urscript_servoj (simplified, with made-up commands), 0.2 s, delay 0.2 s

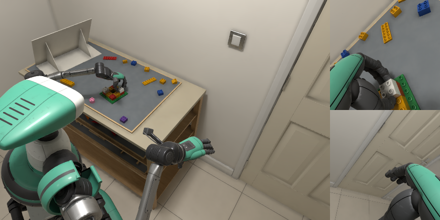R joints 135 92 -83 122 -96 78 -149, 469 -357 329, 27 0 -96, 96 1 27, 96, tips 15 -12 123, 21 106 124, 4 106 125, -13 107 122, -28 104 102. L joints 43 77 -30 111 54 -67 45, 544 390 57, 1 1 -100, -97 -24 -1, 28, tips 15 -24 124, 24 -67 126, 6 -67 125, -10 -43 56, -22 -42 51. Torso joints 174. Base. Camera 100 -685 1071, 41 55 -73, 82 -57 2
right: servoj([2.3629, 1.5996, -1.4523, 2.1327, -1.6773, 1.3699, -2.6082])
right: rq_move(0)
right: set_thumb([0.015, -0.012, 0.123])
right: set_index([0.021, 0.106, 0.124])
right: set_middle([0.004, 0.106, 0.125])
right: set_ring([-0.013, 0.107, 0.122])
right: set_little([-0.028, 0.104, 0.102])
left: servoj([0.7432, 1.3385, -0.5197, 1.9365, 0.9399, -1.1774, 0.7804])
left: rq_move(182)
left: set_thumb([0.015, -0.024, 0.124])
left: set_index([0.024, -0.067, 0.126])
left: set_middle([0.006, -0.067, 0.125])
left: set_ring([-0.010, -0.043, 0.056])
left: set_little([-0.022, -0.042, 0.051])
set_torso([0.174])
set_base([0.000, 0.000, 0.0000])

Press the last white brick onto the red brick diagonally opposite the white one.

right: servoj([2.3638, 1.5992, -1.4516, 2.1321, -1.6766, 1.3707, -2.6087])
left: servoj([0.7527, 1.3398, -0.5134, 1.9410, 0.9501, -1.1942, 0.7766])
left: rq_move(166)
left: set_thumb([0.015, -0.021, 0.124])
left: set_index([0.024, -0.070, 0.126])
left: set_middle([0.006, -0.071, 0.125])
left: set_ring([-0.010, -0.044, 0.055])
left: set_little([-0.021, -0.041, 0.052])
set_base([0.000, 0.000, -0.0001])
